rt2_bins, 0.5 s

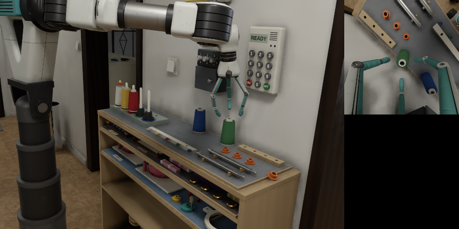R 599 -394 147, 15 -3 -99, -4 100 -4, 78, tips 0 -45 200, 39 23 200, -39 23 200. Base. Camera -458 -1007 477, 73 63 -28, 66 -75 3

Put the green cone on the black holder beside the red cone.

0 128 128 124 128 128 128 143 128 130 128 127 127 128 129 127 128 128 128 128
